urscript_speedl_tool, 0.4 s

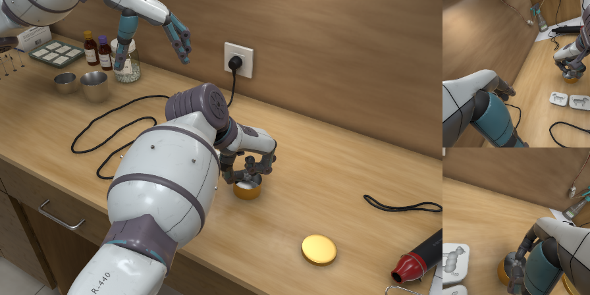R 56 653 661, 0 100 0, 93 0 38, 5, tips 24 39 133, 27 73 136, 9 55 82. L -153 468 843, 0 100 0, -97 0 -24, 119, tips 22 14 152, 30 -130 154, 6 -130 154. Camera 691, 0 65 76, 100 0 0

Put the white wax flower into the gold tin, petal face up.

speedl(in_tool([0.001, 0.000, 0.000, 0.00, 0.00, 0.00]), a=5) # right
rq_move(243) # right
set_thumb([0.000, -0.012, 0.004]) # right
set_index([-0.001, 0.010, 0.005]) # right
set_middle([0.000, 0.001, 0.000]) # right
speedl(in_tool([0.000, 0.000, 0.000, 0.00, 0.00, 0.00]), a=5) # left
rq_move(0) # left
set_thumb([0.000, 0.000, 0.000]) # left
set_index([0.000, 0.000, 0.000]) # left
set_middle([0.000, 0.000, 0.000]) # left
